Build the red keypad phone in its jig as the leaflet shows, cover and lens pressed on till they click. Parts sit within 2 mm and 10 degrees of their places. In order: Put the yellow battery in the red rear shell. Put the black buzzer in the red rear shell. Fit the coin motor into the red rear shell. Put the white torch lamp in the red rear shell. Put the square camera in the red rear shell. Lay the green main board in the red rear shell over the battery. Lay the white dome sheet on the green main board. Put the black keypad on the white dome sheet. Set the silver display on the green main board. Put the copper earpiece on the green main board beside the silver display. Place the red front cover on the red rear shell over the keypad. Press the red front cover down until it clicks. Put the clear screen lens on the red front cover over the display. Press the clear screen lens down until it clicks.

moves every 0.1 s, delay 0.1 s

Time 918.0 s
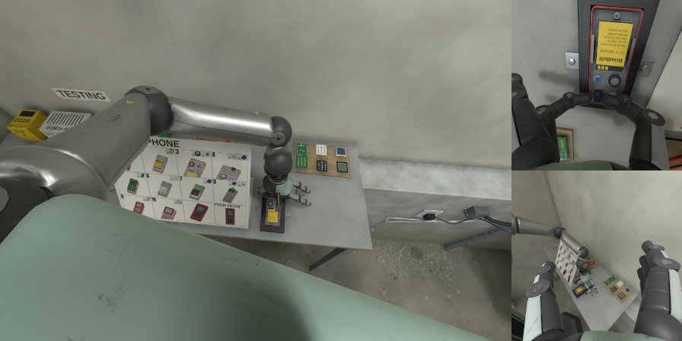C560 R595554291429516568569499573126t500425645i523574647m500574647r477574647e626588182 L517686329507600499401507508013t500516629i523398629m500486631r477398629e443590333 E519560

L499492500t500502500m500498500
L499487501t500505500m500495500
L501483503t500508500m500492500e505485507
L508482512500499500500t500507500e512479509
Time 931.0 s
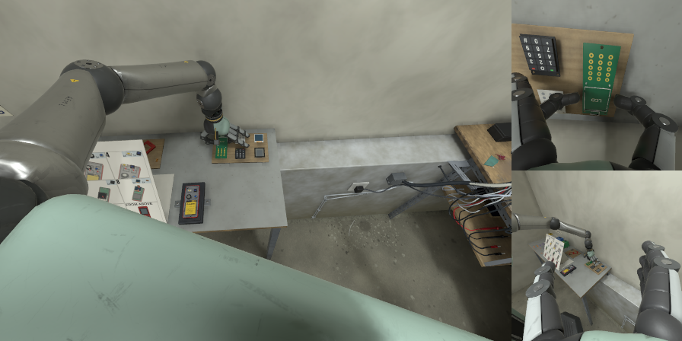C560 R595553290429516568569499573126t500425645i523574647m500574647r477574647e626588182 L464686386503600501400503496047t500533629i523400631m500469631r477397629e422577335 E519560

L500499498
hold
L499499498500501500500
hold
hold
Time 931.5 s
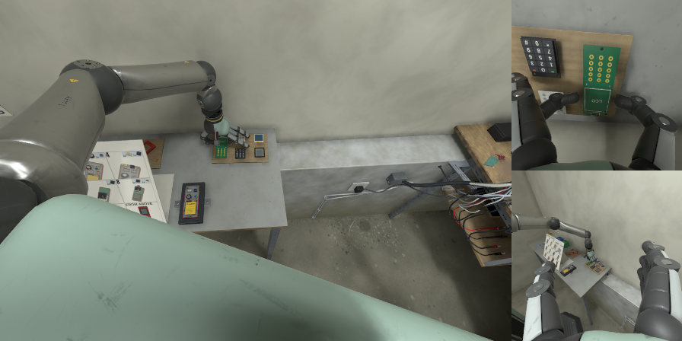C560 R595553290429516568569499573126t500425645i523574647m500574647r477574647e626588182 L464685386503600501400503497047t500534629i523400631m500469631r477397629e422577335 E519560

L500499499
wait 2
L499500499
L499502499
L499503499
L500504499
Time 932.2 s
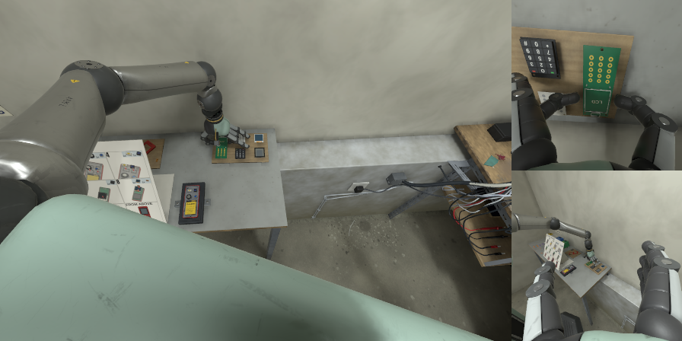C560 R595553290429516568569499573126t500425645i523574647m500574647r477574647e627588182 L464686385503600501400503497047t500534629i523400631m500469631r477397629e422577335 E519560

L500504499
L499503499
hold
hold
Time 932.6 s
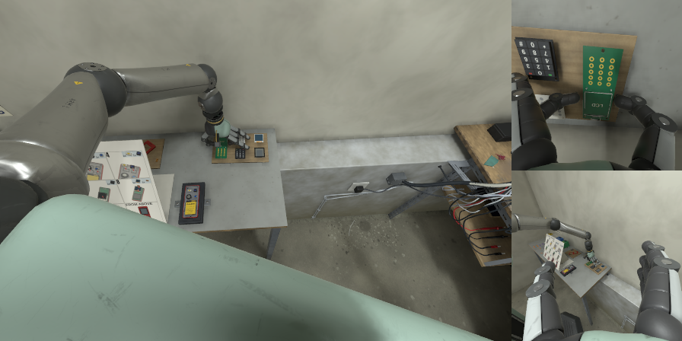C560 R595553290429516568569499573126t500425645i523574647m500574647r477574647e626588182 L465688385503600501400503497047t500534629i523400631m500469631r477397629e423579335 E519560

Lt500499500i500498498m500502500
Lt500496500m500505500
hold
Li500497497m500505500
Lt500495500m500505500
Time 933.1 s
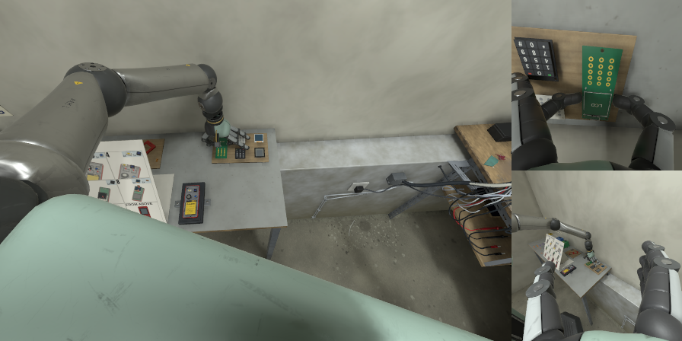C560 R595553290429516568569499573126t500425645i523574647m500574647r477574647e626588182 L465688385503600501400503497040t500531629i523401632m500473631r477397629e423579335 E519560

Lt500499500i500497497m500501500r500501501
L499500499i500498498r500502502
Lr500503503
Lt500499499
hold
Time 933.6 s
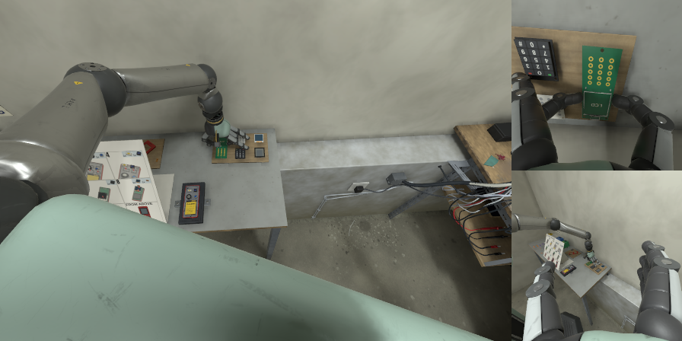C560 R595553290429516568569499573126t500425645i523574647m500574647r477574647e626588182 L465688386503600501400503497039t500530629i523402633m500473631r477399631e423579335 E519560

hold
hold
L501499499i500498498m500502499
L502499499r500502501
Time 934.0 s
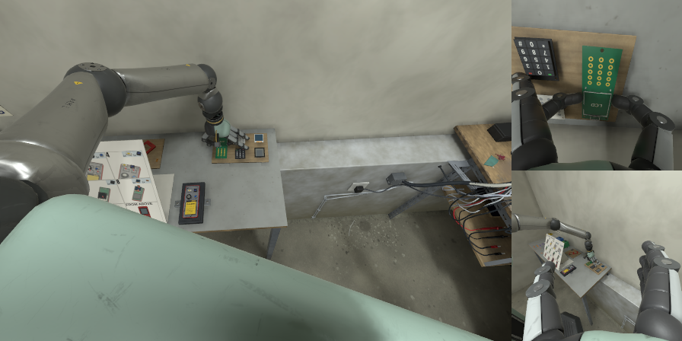C560 R595553290429516568569499573126t500425645i523574647m500574647r477574647e627588182 L465688385503600501400503497039t500530629i523402633m500473631r477400632e423579335 E519560

L501497499t500498500i500499499m500503499r500503502
L500494500r500504503
L499489500i500498499r500504503
L499486498t500498500m500502500
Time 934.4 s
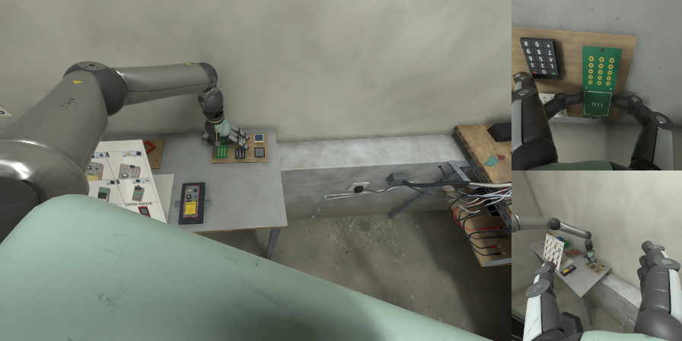C560 R595553290429516568569499573126t500425645i523574647m500574647r477574647e626588182 L465686385503600501400503497036t500529629i523404635m500475630r477404634e423578335 E519560

L497485492
L494486483t500498499r500502501
L489489471i500501501m500503499
L485492460499499500500
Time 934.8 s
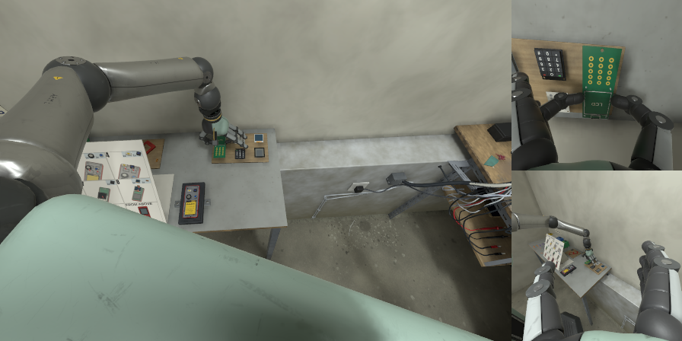C560 R595554290428516568569499573126t500425645i523574647m500574647r477574647e626588181 L464680381503600501400503497036t500528629i523403634m500475630r477407636e416575334 E519560

L483496453
L483499450500499500500t500498499i500500499e466496483
L482500449500498500500
L482500450
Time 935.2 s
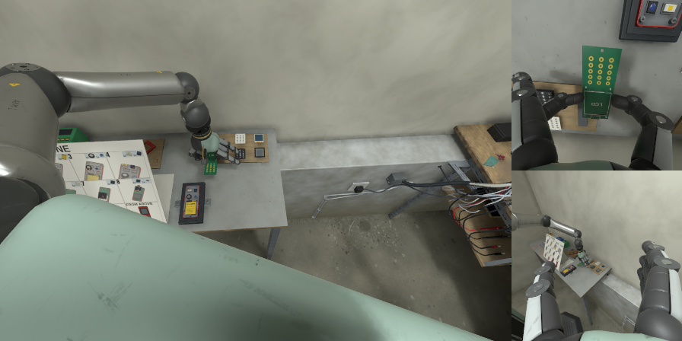C560 R595553290428516568569499573126t500425645i523574647m500574647r477574647e627589182 L457679360503600501400503496036t500528629i523405635m500475630r477408637e401573327 E519560

L483500450499499500500
L483501450
L484502455500499500500
L486502462
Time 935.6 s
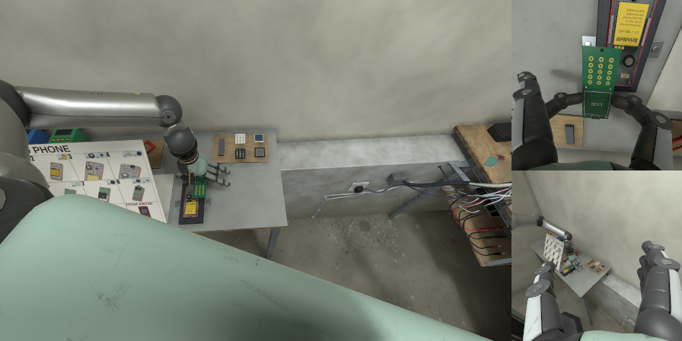C560 R595554291428516568569499573126t500425645i523574647m500574647r477574647e627588182 L450680339503600501400503494036t500528629i523407637m500475630r477408637e388572318 E519560

L492501476499499500500
L496501488
L498501495
hold
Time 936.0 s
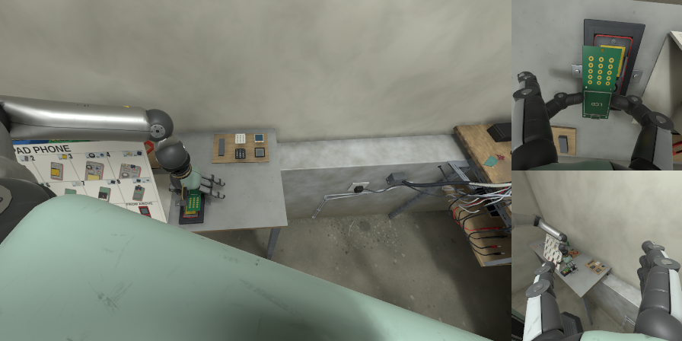C560 R595554291429516568569499573126t500425645i523574647m500574647r477574647e627588182 L447680330502600500400502493036t500528629i523407637m500475630r477408637e383572313 E519560

hold
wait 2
L498500499
L497501498500500501500
L495502496
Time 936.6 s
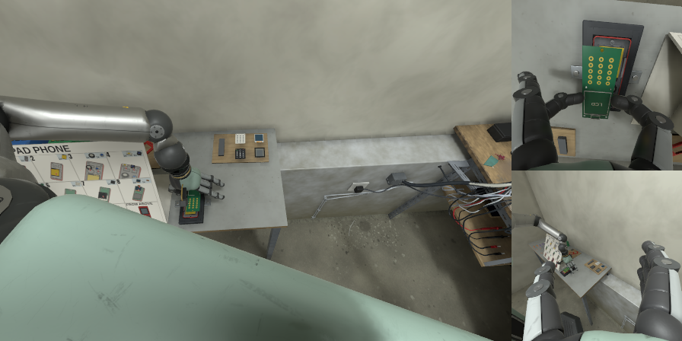C560 R595554291429516568569499573126t500425645i523574647m500574647r477574647e627588182 L446680330502600500400502493036t500528629i523407637m500475630r477408637e383572313 E519560

L494503495500500501500
L494504495500500501500
L495505496
L497505497e502499502
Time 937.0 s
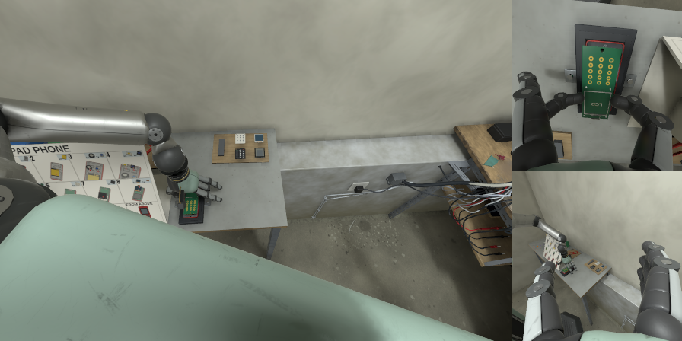C560 R595554291429516568569499573126t500425645i523574647m500574647r477574647e627588182 L444682328501600500400501493036t500528629i523407637m500475630r477408637e382572312 E519560

L498505498
L500505499
L500505499
L499503499
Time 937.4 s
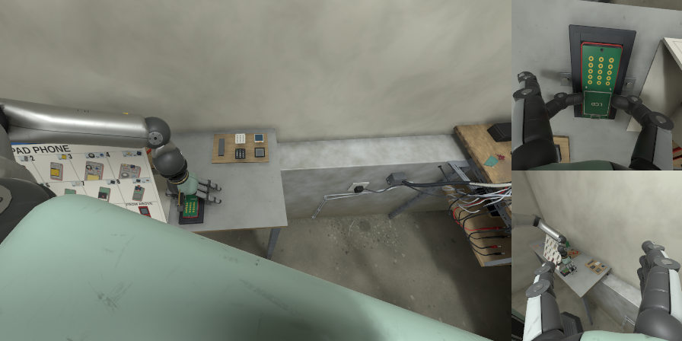C560 R595553291429516568569499573126t500425645i523574647m500574647r477574647e627588182 L443684328501600500400501493036t500528629i523407637m500475630r477408637e382572313 E519560

L499501499
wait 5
Lt500499500i500498498m500502499
Lt500499500i500499500m500501500
Lt500501500m500499500
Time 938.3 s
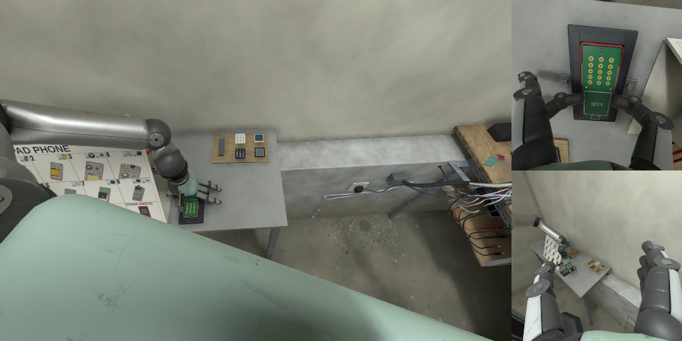C560 R595553291429516568569499573126t500425645i523574647m500574647r477574647e627588182 L443685328501600500400501493036t500528629i523408638m500475630r477408637e383573313 E519560

hold
Lt500502500i500499500m500498500
Lt500502500m500498500
Lt500506500m500495500
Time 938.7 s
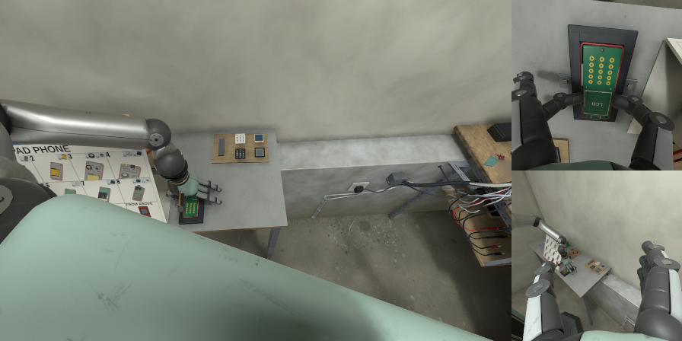C560 R595553291429516568569499573126t500425645i523574647m500574647r477574647e627588182 L443685328501600500400501493038t500529629i523406637m500474631r477408637e383573313 E519560

hold
Lt500503500i500497498r500497498
Li500494495m500498500r500494496
Lr500493495
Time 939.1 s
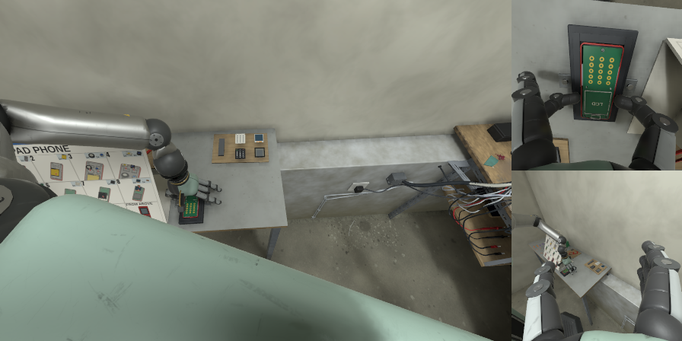C560 R595553291429516568569499573126t500425645i523574647m500574647r477574647e627588182 L443685328501600500400501493047t500534629i523407637m500469631r477406636e383573313 E519560

Li500493495r500494495
Li500494495r500495496
Li500495496
hold
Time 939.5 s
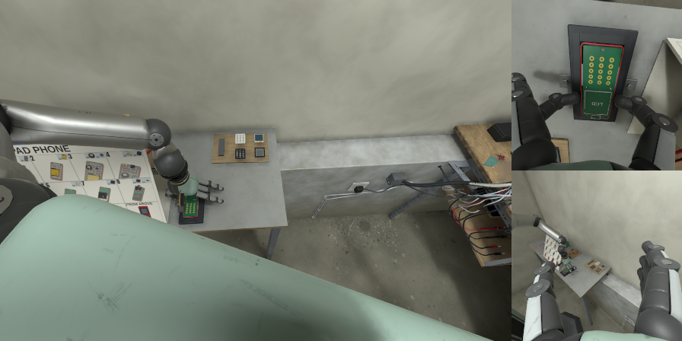C560 R595553291429516568569499573126t500425645i523574647m500574647r477574647e627588182 L443685328501600500400501493048t500534629i523399631m500469631r477398630e383573313 E519560

L500499499
L500496499
L500493500t500497500m500502500
L500490502t500499501m500503499r500501501
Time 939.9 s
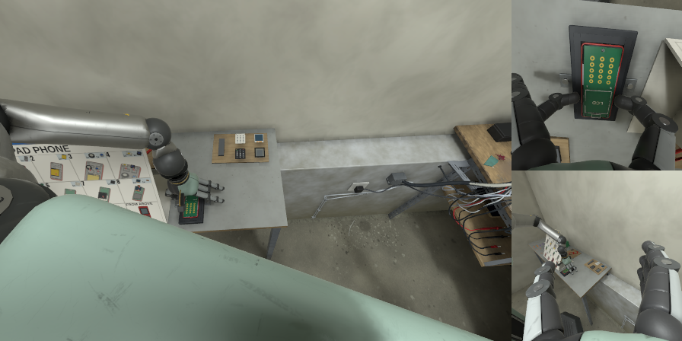C560 R595553291429516568569499573126t500425645i523574647m500574647r477574647e627588182 L444684328501600500400501493048t500534629i523398629m500469631r477397629e383573313 E519560

L505488509i500502502r500504503
L512489520t500499500i500500499m500501500r500500499
L520491533t500501500i500501500m500502500r500500499
L527495542501501500500t500499500i500501501r500502501
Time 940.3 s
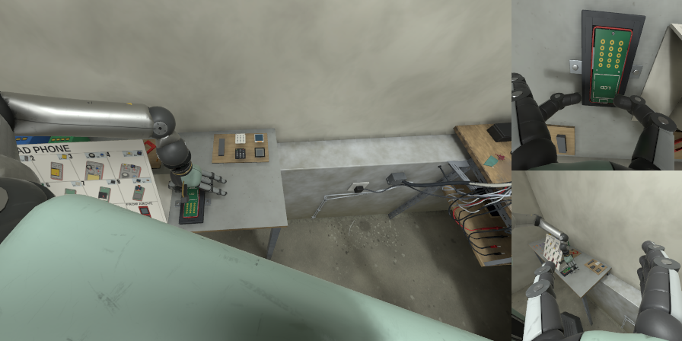C560 R595553291429516568569499572126t500425645i523574647m500574647r477574647e627588182 L447680334501600500400501493044t500532629i523399631m500471630r477400631e385572315 E519560

L532497550i500497497m500500501r500498499
L533499551501501500500t500500499i500496497m500501500r500498499e540503528
L533499551501501499500t500498499i500499499m500502499r500501501
L532499551501501499500i500497497m500499500r500499500
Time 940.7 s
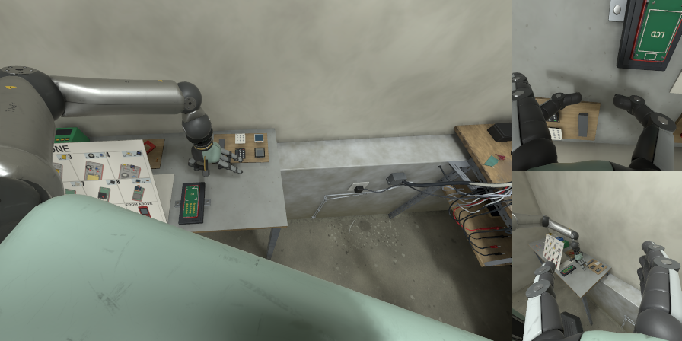C560 R595553291429516568569499572126t500425645i523574647m500574647r477574647e627588182 L461679356501600501400501494042t500532629i523400631m500472630r477398629e399574326 E519560

L531501551t500499500i500498498
L531504551501501499500
L530506548
L526507542502501500500
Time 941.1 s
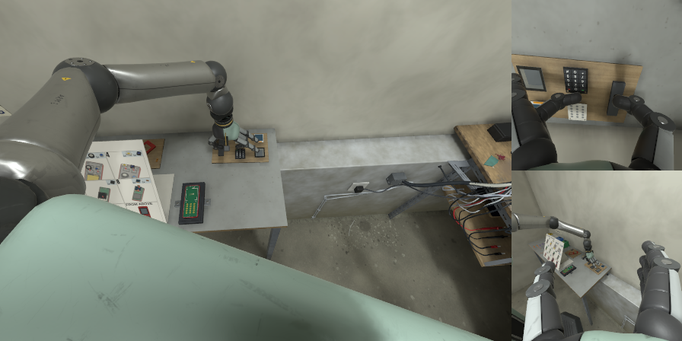C560 R595553290429516568569499572126t500425645i523574647m500574647r477574647e627588182 L475680378503600501400503496042t500531629i523398629m500471630r477398629e420576335 E519560

L519506532
L510504518
L503502508
L499501502
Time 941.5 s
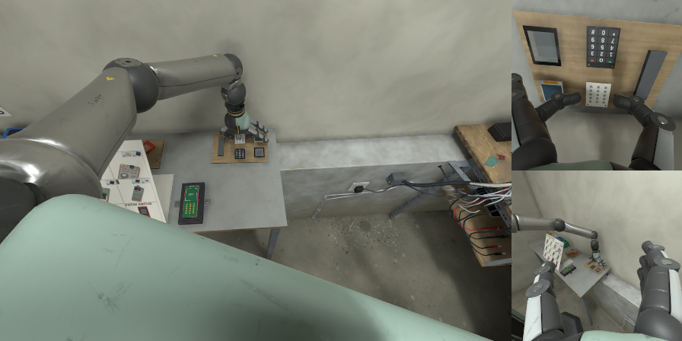C560 R595554290429516568569499572126t500425645i523574647m500574647r477574647e626588181 L482683390502600502400502496042t500531629i523398629m500471630r477398629e438578337 E519560

hold
hold
hold
hold
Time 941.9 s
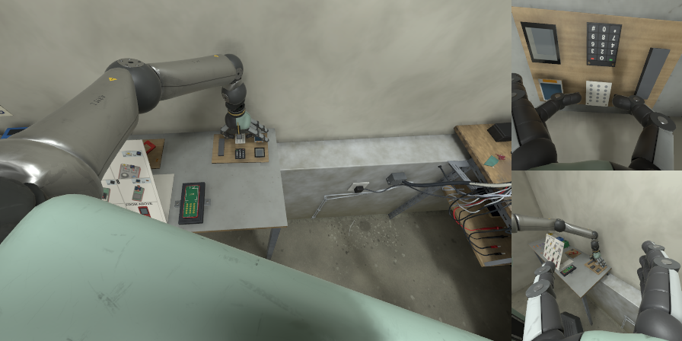C560 R595553290429516568569499573126t500425645i523574647m500574647r477574647e626588182 L483683391502600502400502496042t500531629i523398629m500471630r477398629e440578338 E519560

hold
L498500499
hold
L498499499
hold
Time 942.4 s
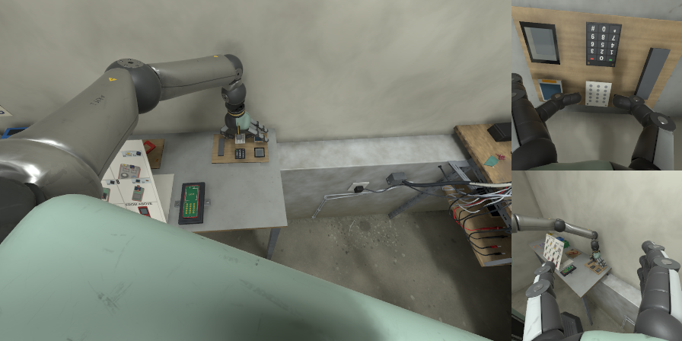C560 R595553290429516568569499573126t500425645i523574647m500574647r477574647e626588182 L482683391502600502400502496042t500531629i523398629m500471630r477398629e439578338 E519560

hold
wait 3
L499501498
L499503498500500499500
L499505498
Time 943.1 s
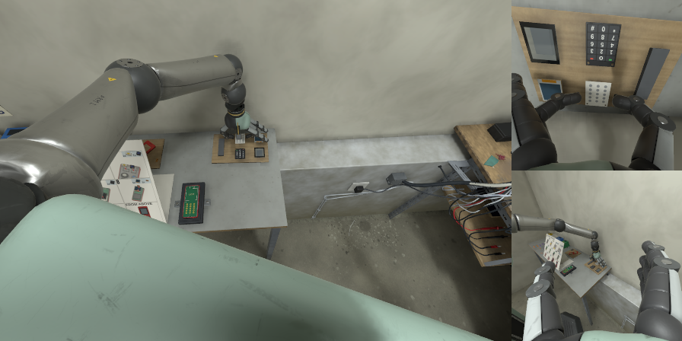C560 R595553290429516568569499573126t500425645i523574647m500574647r477574647e626588182 L482683391502600502400502496042t500531629i523398629m500471630r477398629e439579338 E519560

L499506499
L499507499
L499506499
L499504499
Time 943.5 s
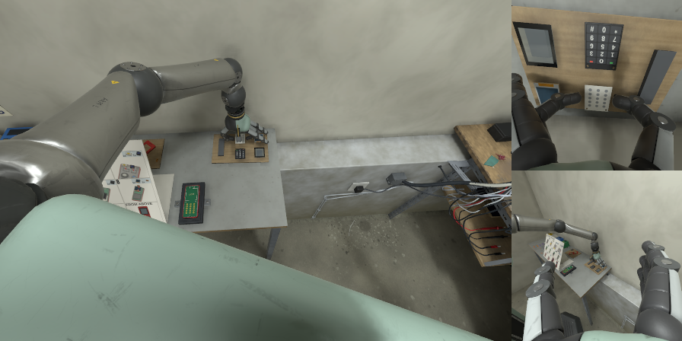C560 R595553290429516568569499573126t500425645i523574647m500574647r477574647e626588182 L482686390503600502400503496042t500531629i523398629m500471630r477398629e440580337 E519560

L499502499
hold
hold
L499499499t500497500m500502500
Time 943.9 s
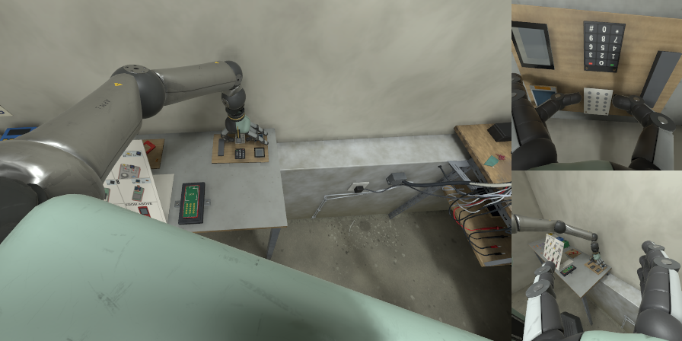C560 R595553290429516568569499573126t500425645i523574647m500574647r477574647e626588182 L482688390503600502400503496042t500531629i523398629m500471630r477398629e441581337 E519560

Lt500494500m500505500
hold
Lm500505500
Lt500501500m500501500
Li500501501r500501501
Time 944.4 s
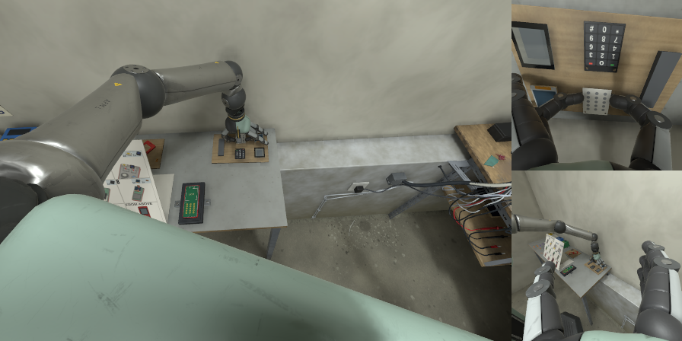C560 R595553290429516568569499573126t500425645i523574647m500574647r477574647e626588182 L482688390503600502400503496034t500527629i523398629m500475631r477398629e441581337 E519560

Li500502502r500502502
Lt500500499i500503502m500501500r500503503
Lt500499500
Li500502501
Lm500501500r500500499
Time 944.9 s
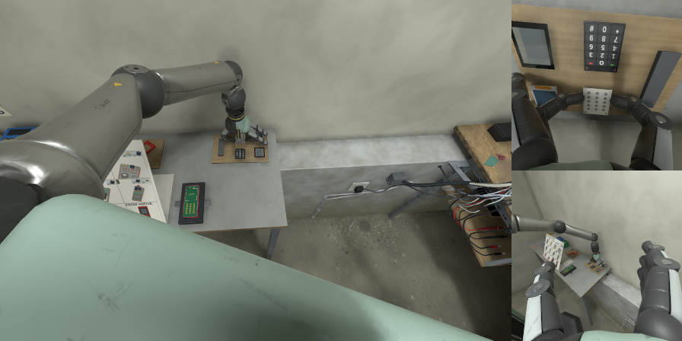C560 R595553290429516568569499573126t500425645i523574647m500574647r477574647e626588182 L482688390503600502400503496035t500528629i523401632m500475630r477400631e441581337 E519560

Lt500499500i500500501m500502500r500500499
L500500499i500501501m500503499r500501500
L501499498t500498499i500504503r500504503
L501497498i500502502r500502502
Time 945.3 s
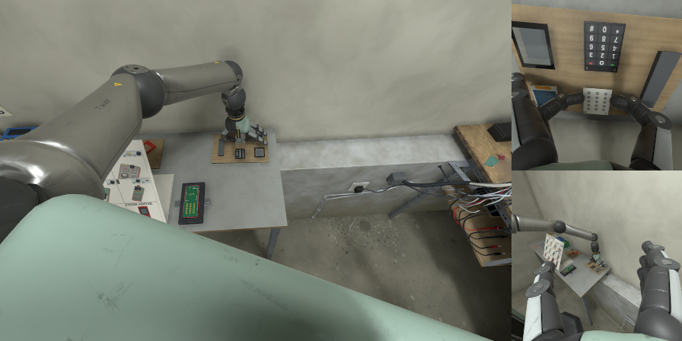C560 R595553290429516568569499573126t500425645i523574647m500574647r477574647e626588182 L483688390503600502400503496034t500527629i523400632m500476630r477401632e441581337 E519560

L499494499r500502502
L499490499m500502500r500503503
L498487498i500498498r500504503
L495485491e487491503
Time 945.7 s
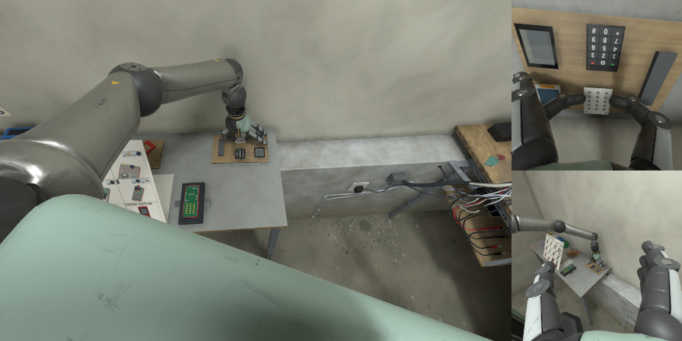C560 R595553290429516568569499573126t500425645i523574647m500574647r477574647e626588181 L483685390503600502400503496031t500526628i523404635m500477630r477403634e440580337 E519560

L490486482t500498500m500503499e475490501
L482489468
L474493455499499500500
L470496447
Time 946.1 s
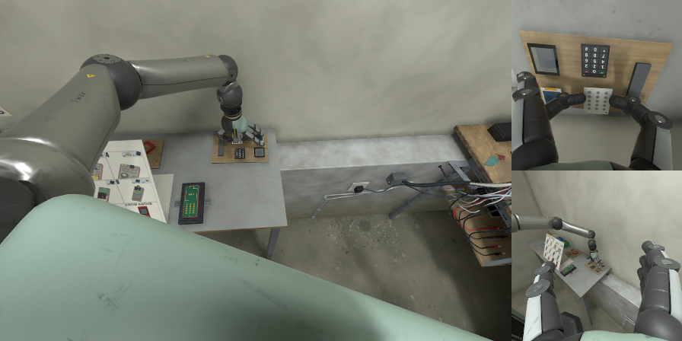C560 R595553290428516568569499573126t500425645i523574647m500574647r477574647e626588181 L479680382503600503400503496031t500526629i523407637m500478630r477407637e427576337 E519560

L470498444499499500500
L470499443
L471499444e459494480
L471500445499499500500
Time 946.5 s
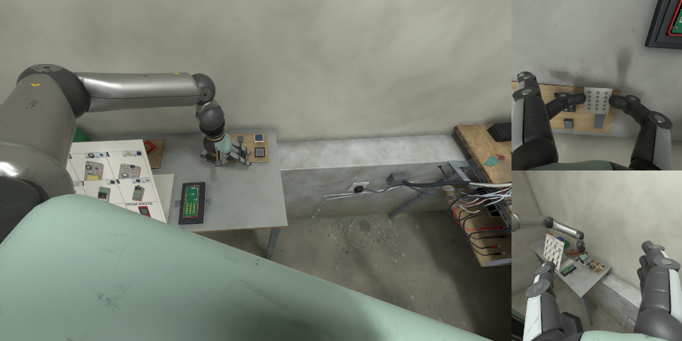C560 R595553290428516568569499573126t500425645i523574647m500574647r477574647e627588182 L466679359502600502400503495031t500526629i523407637m500478630r477407637e405576329 E519560

L470501444
L470502444
L470503444499500500500
L474504451499499500500
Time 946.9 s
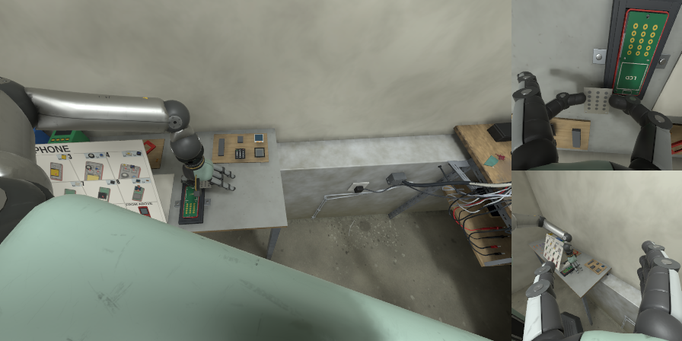C560 R595554291428516568569499573126t500425645i523574647m500574647r477574647e627588182 L454680334502600502400502494031t500526629i523407637m500478630r477407637e388574318 E519560

L479504459
L486503473499500500500
L493502487
L497501495
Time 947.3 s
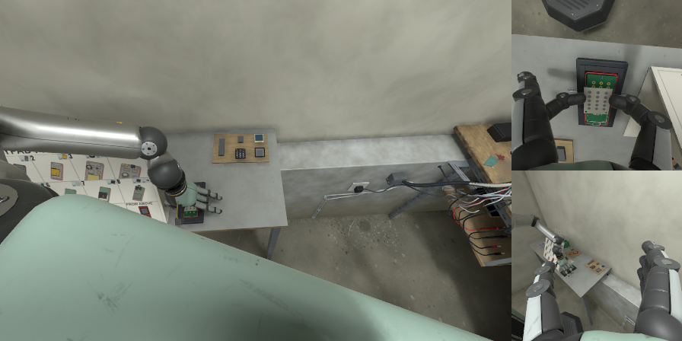C560 R595553291428516568569499573126t500425645i523574647m500574647r477574647e627588182 L445681317502600501400502493031t500526629i523407637m500478630r477407637e379572309 E519560

hold
L499500499
hold
hold
L500501500
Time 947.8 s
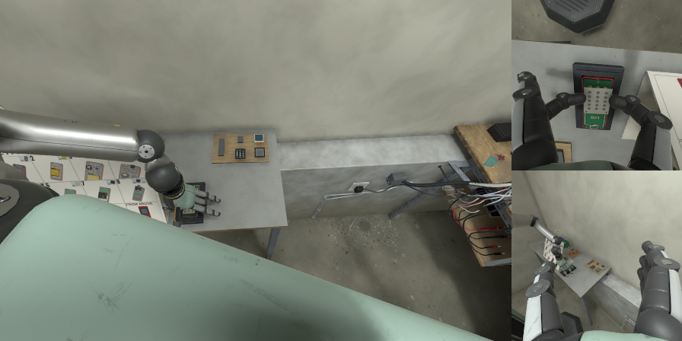C560 R595553291429516568569499573126t500425645i523574647m500574647r477574647e627588182 L444682316502600500400502493031t500526629i523407637m500478630r477407637e379572308 E519560

L500502500
L500504499500500501500
L500505499
L500505499
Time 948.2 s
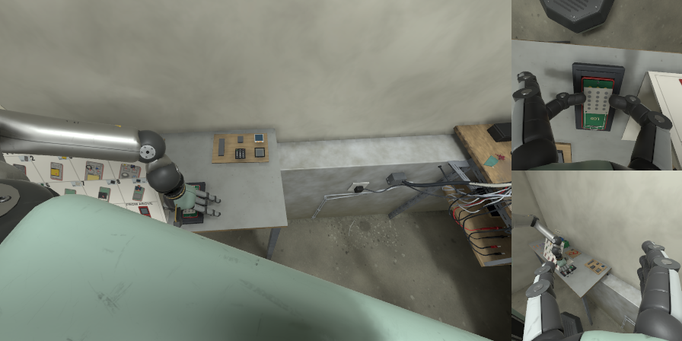C560 R595554291429516568569499573126t500425645i523574647m500574647r477574647e627588182 L444683316501600500400501493031t500526629i523407637m500478630r477407637e379573309 E519560

L499504500
L499503500501501500500
L500502499
L500501499500500500500
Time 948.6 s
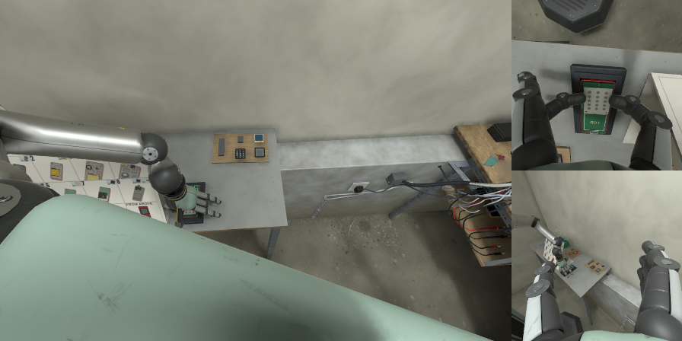C560 R595553291429516568569499573126t500425645i523574647m500574647r477574647e627588182 L444685316501600501400501494031t500526629i523407637m500478630r477407637e380574309 E519560

hold
hold
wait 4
Li500497498m500502499r500499500
Lt500501500m500498500r500496497
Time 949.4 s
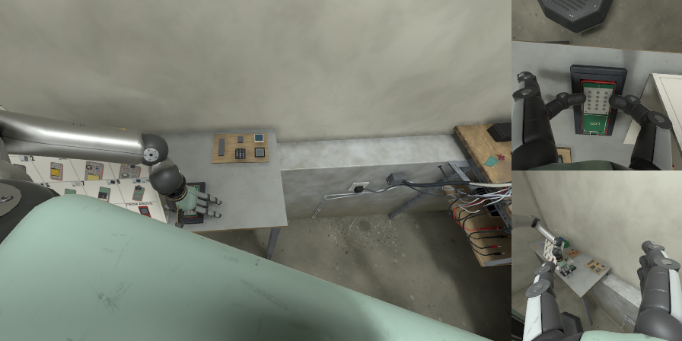C560 R595554291429516568569499573126t500425645i523574647m500574647r477574647e627588182 L444685316501600501400501494031t500526629i523407637m500478630r477407637e380574309 E519560

Lt500504500i500491492m500494500r500492494
Lt500505500i500493494m500493500r500495496
Lt500505500i500493494r500492493
Lt500503500i500493494r500496496
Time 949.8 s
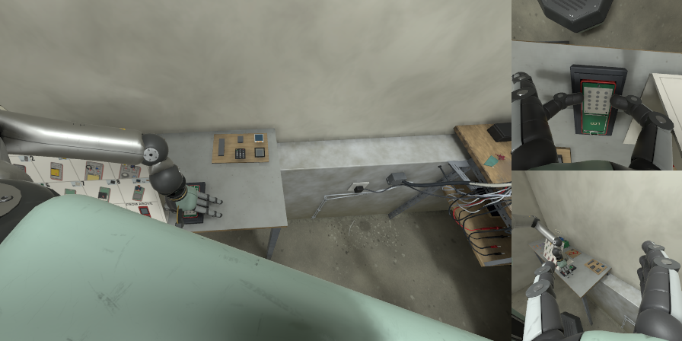C560 R595554291429516568569499573126t500425645i523574647m500574647r477574647e627588182 L444685316501600501400501494038t500528629i523403634m500473630r477402633e380574309 E519560

Li500496496
Li500498498r500498498
Lr500496496
Lr500496496
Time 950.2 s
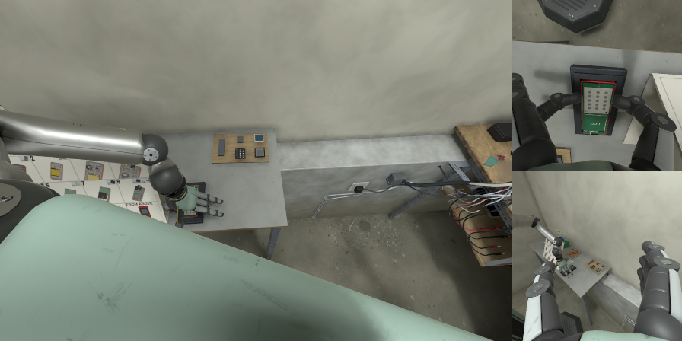C560 R595554291429516568569499573126t500425645i523574647m500574647r477574647e627588182 L444685316501600501400501494043t500531629i523398629m500471630r477400632e380574309 E519560

hold
Lr500496496
Lr500496496
L499498499
L499496499
L500493500t500499500m500501500r500498498
L501491501e501494504
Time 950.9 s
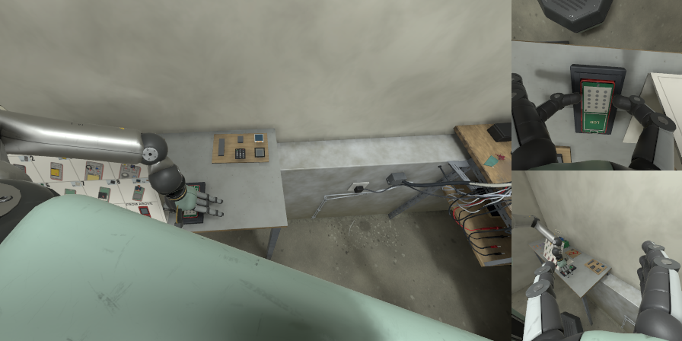C560 R595553291429516568569499573126t500425645i523574647m500574647r477574647e627588182 L444684316501600501400501494043t500531629i523398629m500471630r477400632e380574309 E519560

L505489508
L512489519
L520492530r500498498
L528495541500500499500
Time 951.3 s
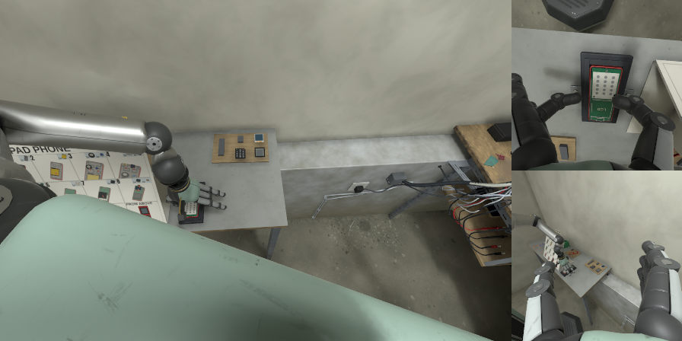C560 R595553291429516568569499572126t500425645i523574647m500574647r477574647e627588182 L448680322501600501400501494042t500531629i523398629m500471630r477401633e382572312 E519560

L531497546
L532498547r500495496
L532499548500501499500
L532500548r500496496e537502523
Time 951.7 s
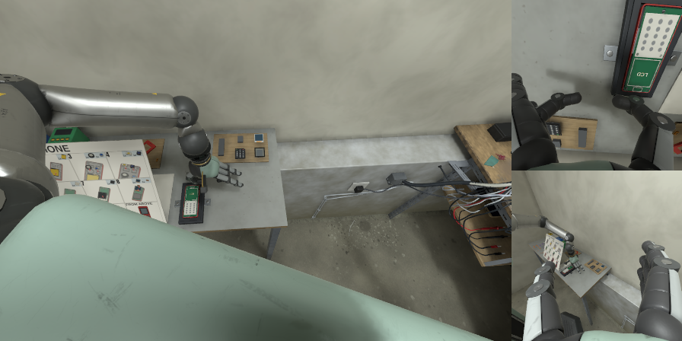C560 R595553291429516568569499572126t500425645i523574647m500574647r477574647e627588182 L462679342502600500400502494042t500531629i523398629m500471630r477401633e394575322 E519560

L531502547500500499500r500497497e540501522
L532503548r500497497
L530504545501500499500
L526505539
